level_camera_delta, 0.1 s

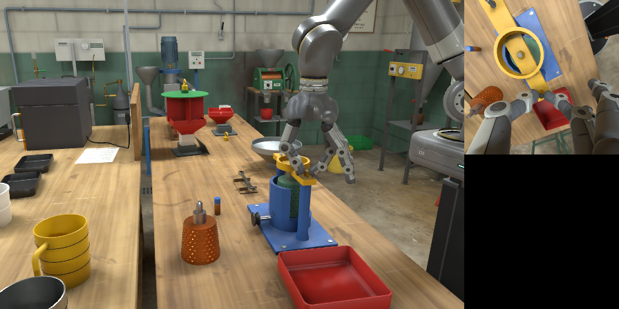R 176 285 801, -1 100 0, 96 1 -29, 7, tips 0 -17 176, 30 96 176, 0 14 178, -30 96 176. Camera 486, 0 30 95, 100 0 0

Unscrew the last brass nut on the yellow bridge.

R500500500500501500493t500503499i500500500m500495499r500500500
